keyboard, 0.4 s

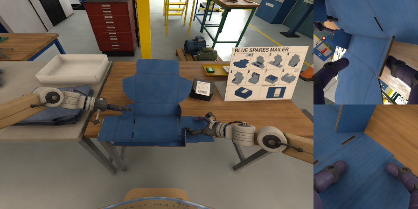R 182 550 349, -56 60 57, 72 0 70, 59, tips 0 -38 146, 0 38 146. L -147 481 386, 87 47 17, -48 71 51, 53, tips 0 36 146, 0 -33 146. Base. Head 0 49. Camera 566, 0 75 66, 100 0 0

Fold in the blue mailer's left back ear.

R> thumb 0 -1 0 index 0 0 2 L> d53 r7 s7 j1 x2 thumb 0 -1 -1
